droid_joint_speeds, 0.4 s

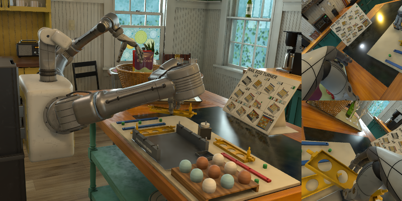R joints 102 59 -85 123 77 -53 53, 599 -34 128, 0 0 -100, 75 66 0, 50, tips 13 18 134, 26 84 135, 7 84 135, -11 47 60. L joints 68 88 -22 117 100 -90 31, 543 361 296, 0 -1 -100, -94 34 0, 104, tips 9 10 133, 25 -112 135, 6 -113 135, -11 -113 131. Torso joints 570. Base. Camera -146 -1255 561, 44 86 -27, 89 -44 4

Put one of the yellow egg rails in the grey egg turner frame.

[-0.02, 0.22, 0.11, 0.07, 0.62, 0.21, -1.05, 0.66, 0.000, 0.000, 0.003, 0.001, 0.001, 0.002, 0.000, 0.000, 0.000, 0.000, 0.000, 0.000, 0.00, 0.00, 0.00, 0.00, 0.00, 0.00, 0.00, 0.00, 0.000, 0.000, 0.000, 0.000, 0.000, 0.000, 0.000, 0.000, 0.000, 0.000, 0.000, 0.000, -0.001, 0.000, 0.000, 0.000]
